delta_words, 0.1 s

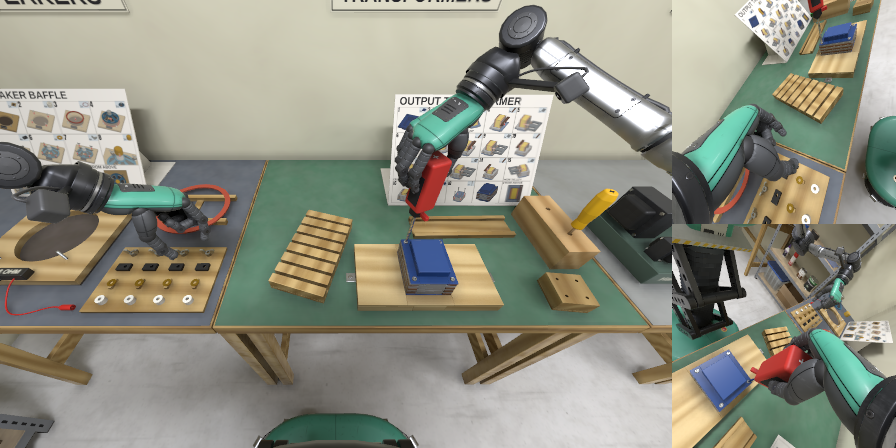R 160 272 357, -1 100 0, -92 0 -40, 36, tips 18 21 124, 20 71 125, 3 72 125, -12 66 122, -28 67 109. L -265 350 280, 12 99 -12, -70 -1 -71, 26, tips 15 -18 125, 15 -75 126, 6 -43 74, -10 -40 66, -22 -39 60. Base. Head 0 42. Camera 516, 0 73 68, 100 0 0

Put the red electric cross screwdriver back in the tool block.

R right 0 ccw 5 close 16t513535487i500482495m500489496r500500500l500500500 L right 0 close 1t500500500i500500500m500500500r500500500l500500500 B500500500
